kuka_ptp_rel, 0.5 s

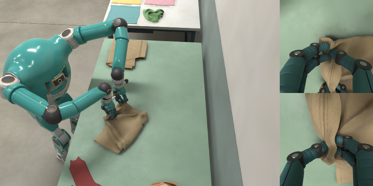R joints 111 31 -82 87 -89 82 -94, 482 41 840, 0 0 -100, 100 -10 0, 3, tips 0 -3 141, 12 18 145, -12 17 145. L joints 125 62 -109 108 -78 63 61, 479 160 848, -1 0 -100, 100 -9 -1, 0, tips 0 13 143, 12 -2 144, -12 0 142. Torso joints 410. Base. Camera 1157 -623 2099, -37 54 -75, 84 54 -3

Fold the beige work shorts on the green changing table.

R: PTP_REL {A1 2.08, A2 0.42, A3 1.58, A4 -1.59, A5 2.11, A6 2.28, A7 -1.61}
R: GRIP(0.0)
R: SET_index({index_x 0.0, index_y -2.0, index_z -0.8})
R: SET_middle({middle_x 0.0, middle_y -1.9, middle_z 0.0})
L: PTP_REL {A1 1.58, A2 0.62, A3 1.59, A4 -1.89, A5 2.65, A6 2.95, A7 -2.42}
